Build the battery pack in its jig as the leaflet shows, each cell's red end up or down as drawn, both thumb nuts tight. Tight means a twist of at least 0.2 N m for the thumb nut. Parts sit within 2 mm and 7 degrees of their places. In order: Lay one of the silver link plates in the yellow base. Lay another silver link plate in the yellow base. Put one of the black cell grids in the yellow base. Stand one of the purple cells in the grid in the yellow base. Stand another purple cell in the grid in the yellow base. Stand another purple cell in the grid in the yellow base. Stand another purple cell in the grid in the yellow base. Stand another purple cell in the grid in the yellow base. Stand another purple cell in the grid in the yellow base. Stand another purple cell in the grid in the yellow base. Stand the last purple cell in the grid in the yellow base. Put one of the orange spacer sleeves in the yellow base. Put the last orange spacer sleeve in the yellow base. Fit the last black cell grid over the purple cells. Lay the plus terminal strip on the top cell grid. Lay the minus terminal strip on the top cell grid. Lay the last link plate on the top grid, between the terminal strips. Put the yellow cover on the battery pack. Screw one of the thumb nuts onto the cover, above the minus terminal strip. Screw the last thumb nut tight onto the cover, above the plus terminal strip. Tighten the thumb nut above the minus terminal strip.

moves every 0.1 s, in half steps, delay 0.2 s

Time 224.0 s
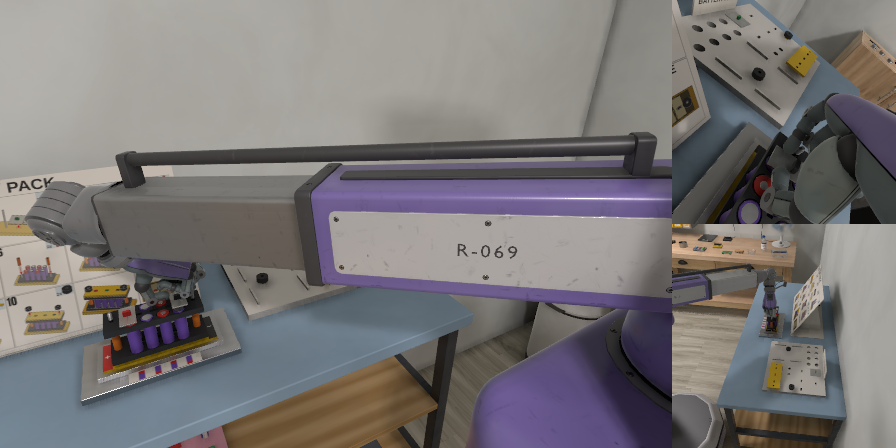C525 R434601390496600509584499555002t518532604i519564605m507533570r492529564l483531556e439549360

R502500499503502501500
R504502498506502503500
R504504498507502505500
R504506498510502506500
R502504499508502507500
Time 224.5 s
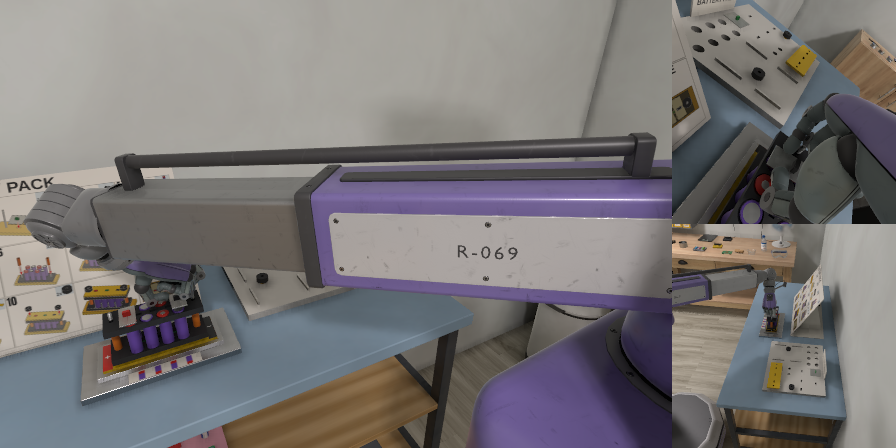C525 R434602390494599511584499554002t518532604i519564605m507533570r492529564l483531556e440550359

hold
hold
Rt500505498i500494497r500500499
Rt500502499i500498499
R502500499500498500500t500499500i500501500r499500500l499500500
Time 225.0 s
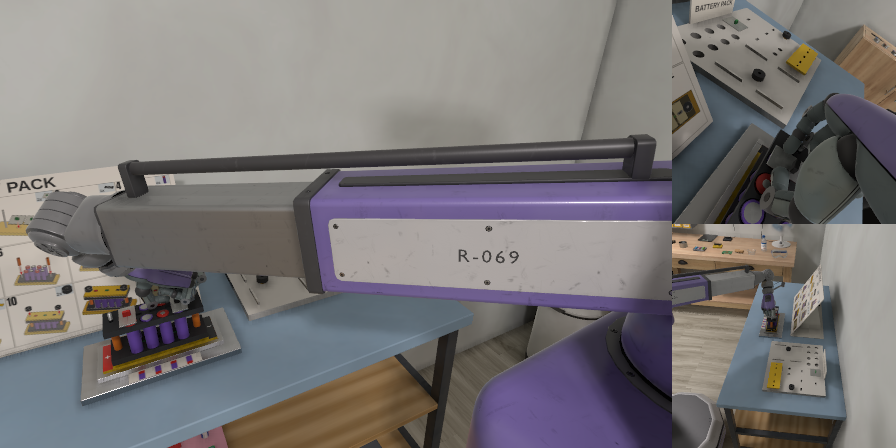C525 R434602390491598515585499553002t518532604i519564605m507533570r492529564l483531556e441551357

R502498499r499500500l499500500
R503488501t500498500i500501500r500500499l501500500
R503476501t500498500i500502500r501500500l501500500
R503470501t500498500i500502501m500501506r500500503l501500502
R502468499i499502501m500502509r499501506l500500506
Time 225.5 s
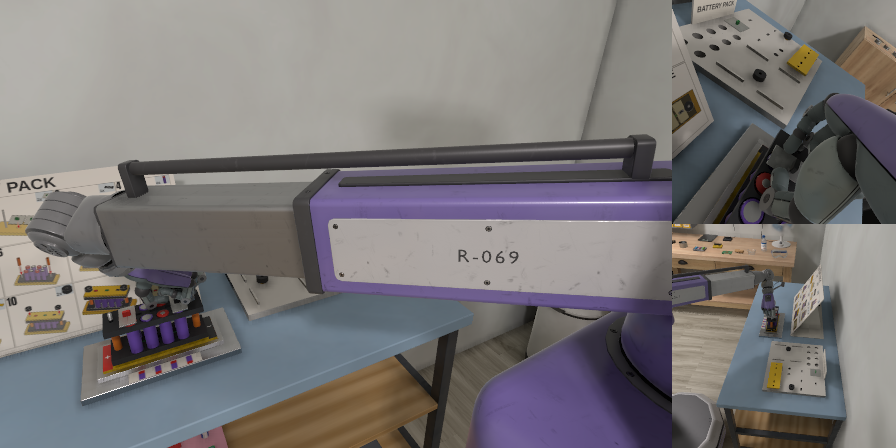C525 R434601390491598515584499554004t518531604i519565604m507533570r492529564l482531556e441549357

R502478499t499499500m500502509l500500510
Rm500502508r499502510
Rm500501504l500501507
Rm500501503l500501506
R504498503t500498500i500501500m500501503r500501503l500501505
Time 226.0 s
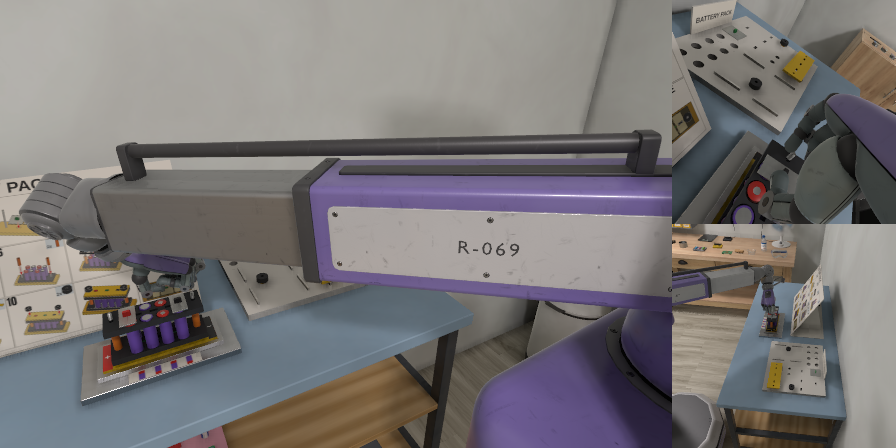C525 R434596390491598515584499554007t518529604i518567605m507535581r491530574l482531565e441546357

R509500516t499495501i499505500l500501502
R515502533t499492502i499508500m500501503l500501502
R526506556503502501500t499492502i499509500
R535508577m500500502
R539510593501502502500
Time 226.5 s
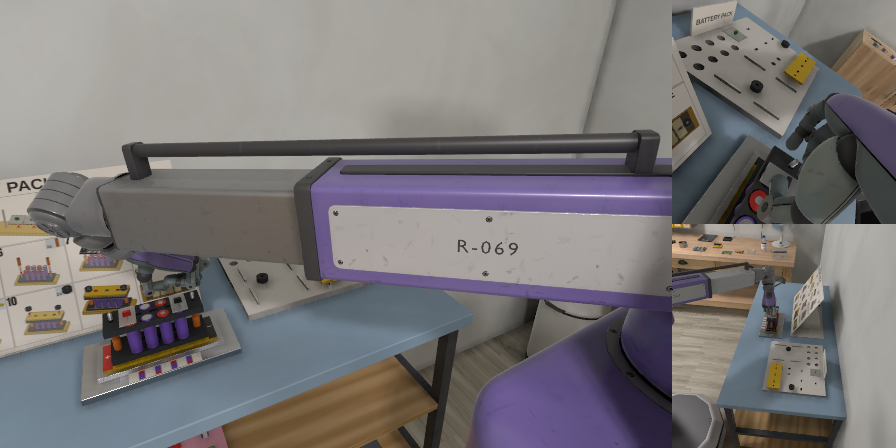C525 R436597395491598515584499553017t517523605i517573606m507536585r491532578l482532570e443546363

R541510596501502502500t500499500
R542510598
R543510595504502503500
R545510599
R544510597503502501500
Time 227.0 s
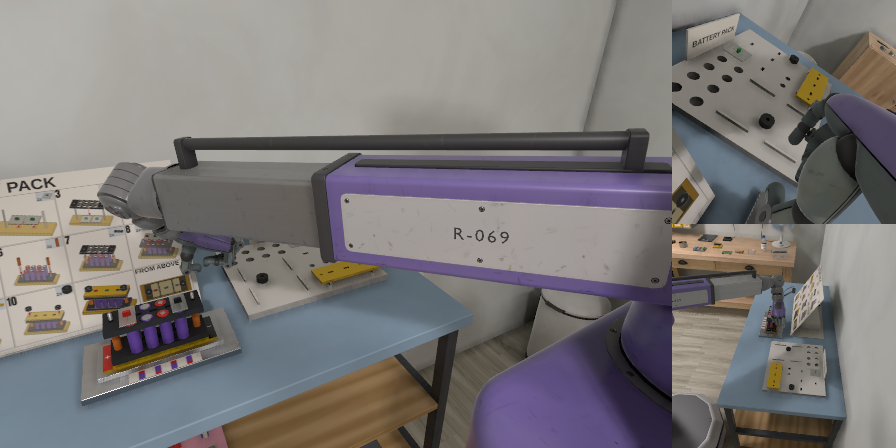C525 R447601421490598517586500552023t517519606i516578606m507536587r491532579l482532570e452549384

R543510600503502501500
R542510598504502503500
R542510598
R544510597503502501500
R545510599503502501500
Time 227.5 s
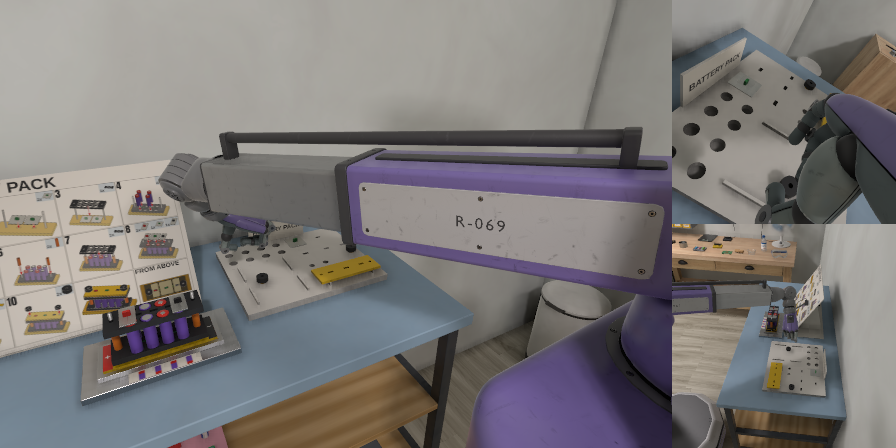C525 R456604444489598518586500550023t517519606i516578606m507536587r491532579l482532570e461552406

R543510600504502503500
R542512598504502503500
R543516595
R538524586503502501500
R533534573
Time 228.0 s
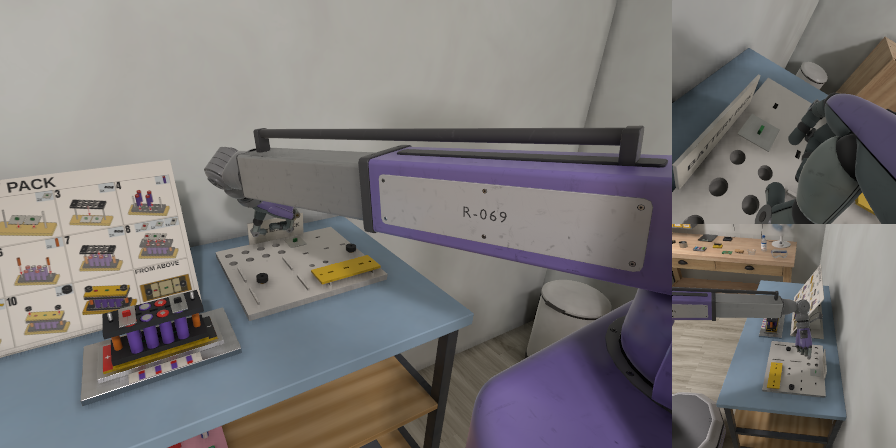C525 R468608472489597520587500549023t517519606i516578606m507536587r491532579l482532570e469556428

R521536548501502502500
R512532523
R506516506
R503504501503500501500
R502498499
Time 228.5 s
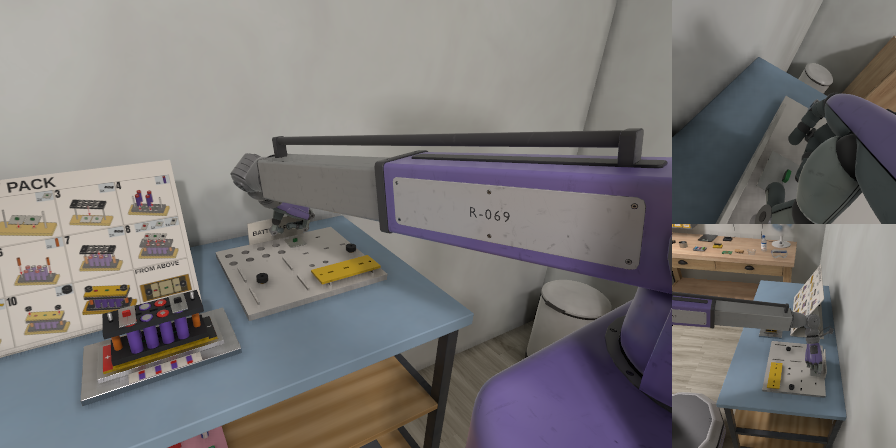C525 R472616484488597520588501548023t517519606i516578606m507536587r491532579l482532570e472563439

hold
R504500498
R504506498
R502512499
R502518499
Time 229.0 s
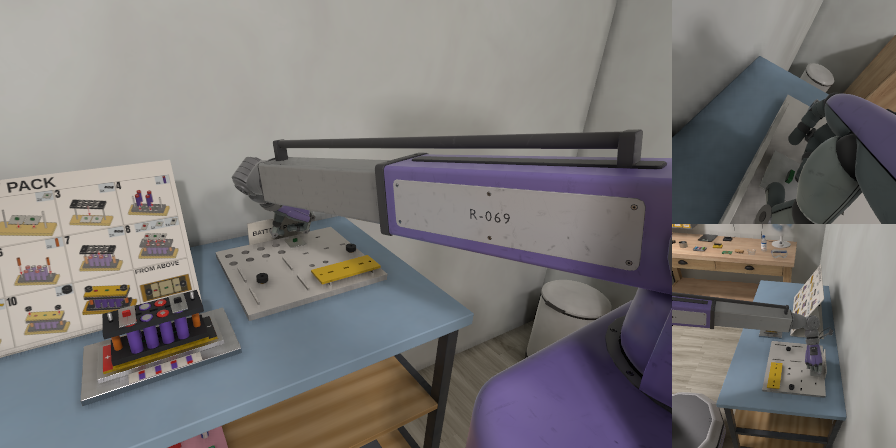C525 R472617484488597521588500548023t517519606i516578606m507536587r491532579l482532570e472564438

R502522499
R502520499
R502514499
hold
hold
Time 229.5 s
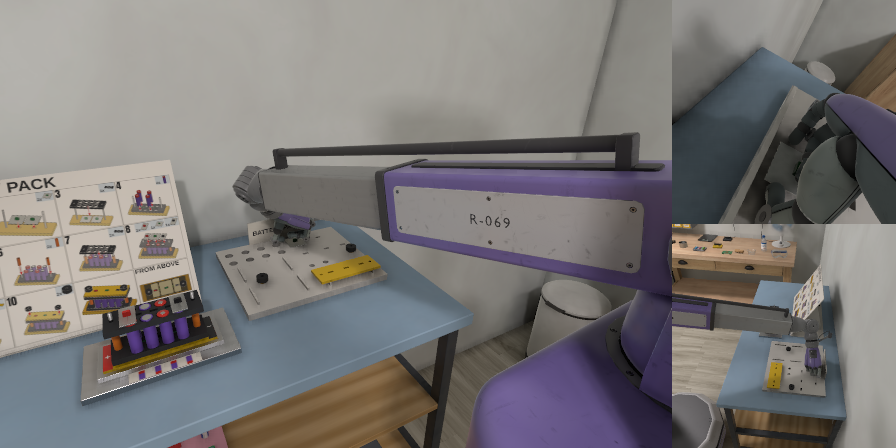C525 R472621484488597521588500548023t517519606i516578606m507536587r491532579l482532570e472568438

R503506501
hold
Rt500501500i500498500
Rt500504499i500495500
hold
Ri500495500
Rt500501500i500499500
Rt500503499i501496499m500500499r500499498l501500499
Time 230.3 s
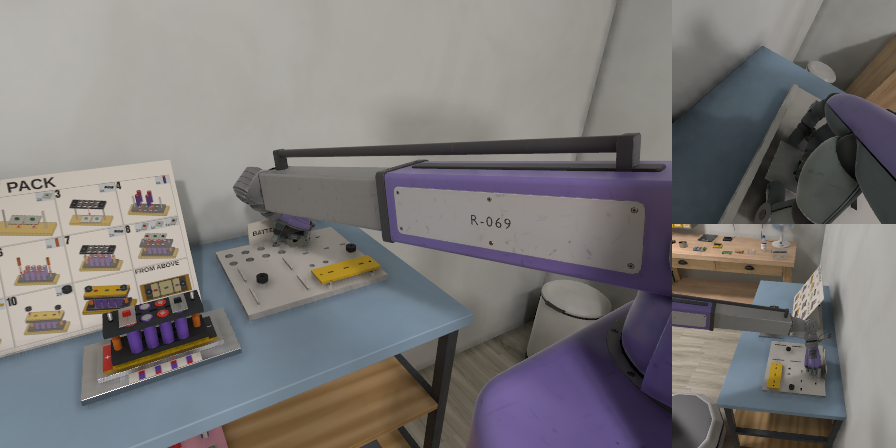C525 R473621484488597521588500548019t517521605i517575605m507536587r491532579l482532570e472568438

Rt500506499i501493498m500498496r500499496l501499496
Rt500507499i501492498l502499496
Rt500507498m500498496r500499496l502499496
Rm500498496r500499496l502500496
Rm500498496r500499496l501499496
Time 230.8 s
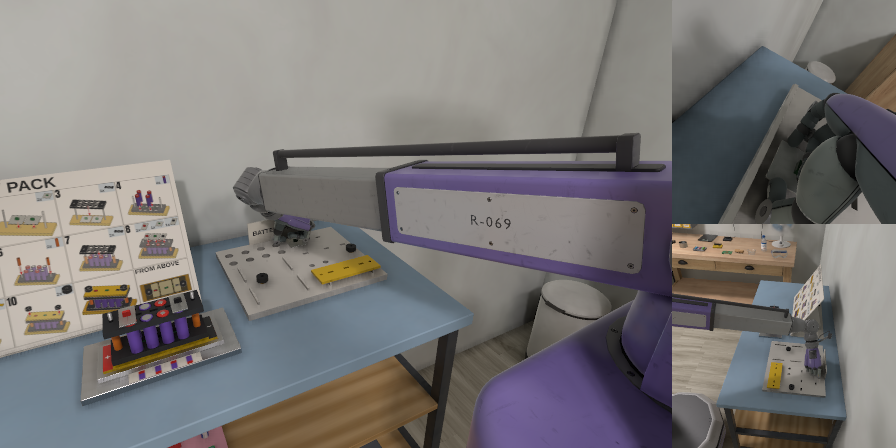C525 R472622484488597522588500548017t517523605i517574605m507534583r491531575l483531566e472568438

R502504499m500499496r500499496l501499496
Rm500499496r500499496l500499496
Rm500499496r500499496
R502502499m500499496r500499496l500500498
R502500499m500499496r500499496l500501498
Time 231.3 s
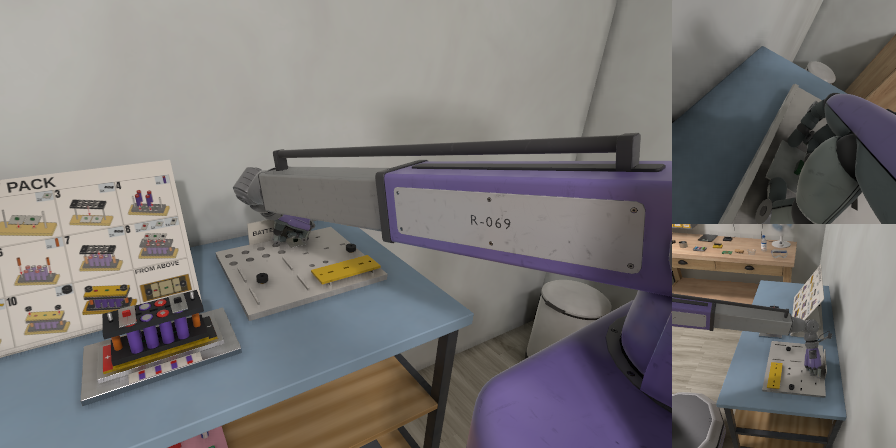C525 R472622484488597522588500548016t517523604i517574605m507532577r492529570l484530560e472568438

R502496499
R502490499m500500497r500500496l500501499
R502476499t500505498i501494498
R500460496t500503499i501496499m500501499
R491448475t500502499m500501501r500501499l501500503
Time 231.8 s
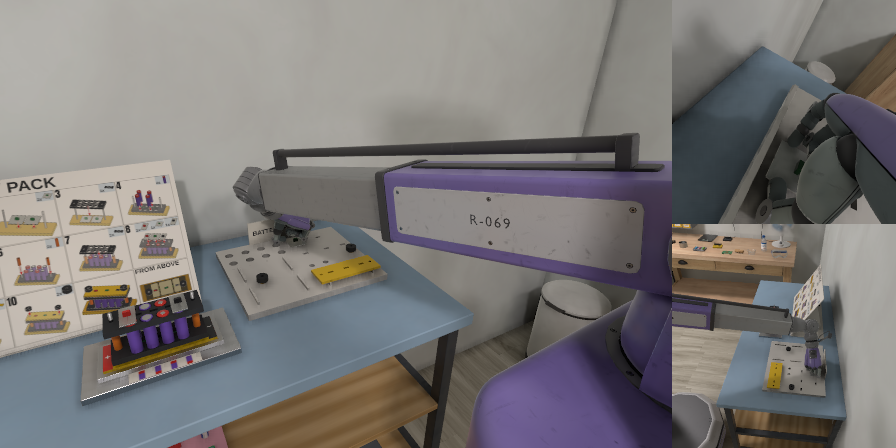C525 R472621484488597521588500548015t517523605i517574605m507531572r492528566l483531557e472567438

R481446453i500497499m500501503r500501500l501500504
R468452429m500501503r500501501l500500504
R459462413i500496499
R454472402t500504499i501495498r500500499
R454478402i501494498m500500498r500500497l501500500
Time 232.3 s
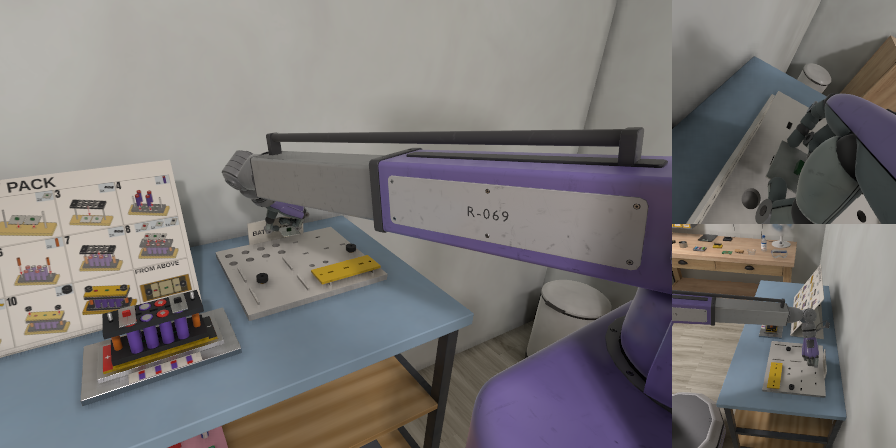C525 R467609473488597522588500548016t517523604i517574605m507533574r492529567l483531559e467556426

R455478400t500505499m500500497r500500496l501500499
R455478401t500506499i501493498m500500497l501500498
R454478402m500500497
R454480402t500507498i501492498
R455480401r499500498
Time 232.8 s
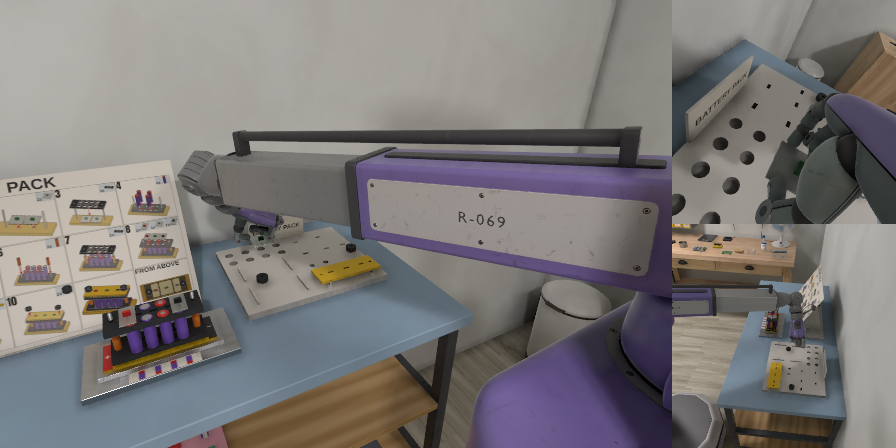C525 R455603447488597522588500548016t517522605i517573605m507533572r492529565l483531558e457552403

R455480401
R454480402
R453478400
R453478400
R453480400
